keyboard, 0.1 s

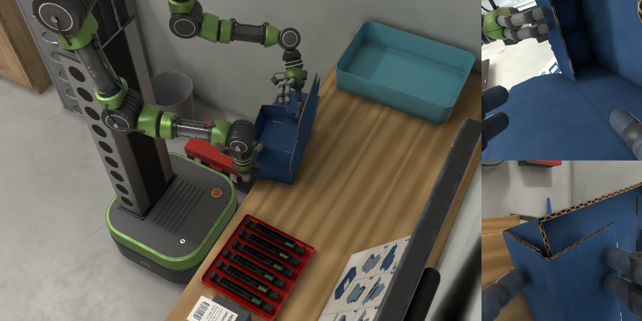R -25 1459 1071, 27 79 55, 34 -62 71, 60, tips 0 -36 144, 12 42 147, -12 41 146. L 96 1399 1241, -14 22 -97, 46 88 14, 81, tips 0 48 146, 12 -50 147, -12 -50 147. Base. Camera 1522, -4 80 59, 100 5 0

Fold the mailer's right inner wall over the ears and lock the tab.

R> a7 w2 k2 q1 j3 z12 thumb 0 -4 0 index 0 2 0 middle 0 3 1 L> a1 f1 z5 thumb 0 2 0
